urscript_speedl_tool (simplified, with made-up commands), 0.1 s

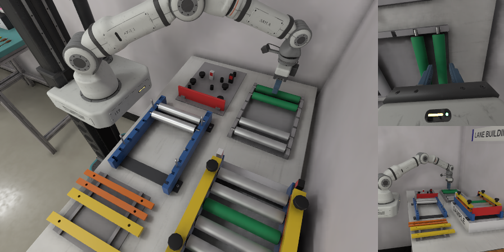R 341 584 671, -1 100 0, 47 0 88, 41. Base. Camera 1501, -2 78 63, 100 3 0

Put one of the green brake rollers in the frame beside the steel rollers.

speedl(in_tool([-0.006, -0.003, 0.078, 0.00, 0.00, 0.00]), a=5)
rq_move(160)
set_base([0.000, 0.000, 0.00])
